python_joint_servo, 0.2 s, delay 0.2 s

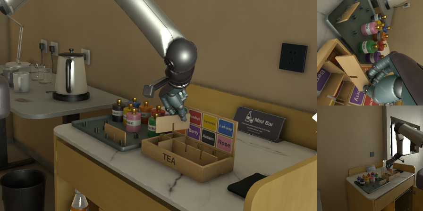R joints 7 56 -35 92 -92 -69 1, 584 -159 121, 51 -10 -85, 15 99 -3, 0, tips 15 39 124, 23 54 125, 4 52 126, -10 43 56, -21 39 53. Torso joints 732. Base. Camera -142 -871 417, 65 72 -25, 75 -66 5
arm.servo_j([0.125, 0.970, -0.604, 1.609, -1.599, -1.212, 0.011])
arm.gripper.move(0.000)
arm.move_thumb(0.015, 0.039, 0.124)
arm.move_index(0.023, 0.054, 0.125)
arm.move_middle(0.004, 0.052, 0.126)
arm.move_ring(-0.010, 0.043, 0.056)
arm.move_little(-0.021, 0.039, 0.053)
torso.move(0.732)
base.move(0.000, 0.000, 0.000)

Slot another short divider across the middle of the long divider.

arm.servo_j([0.237, 1.091, -0.607, 1.380, -1.716, -1.362, -0.013])
arm.move_thumb(0.017, 0.060, 0.116)
arm.move_index(0.021, 0.045, 0.121)
arm.move_middle(0.005, 0.041, 0.120)
arm.move_ring(-0.011, 0.043, 0.055)
arm.move_little(-0.020, 0.038, 0.054)
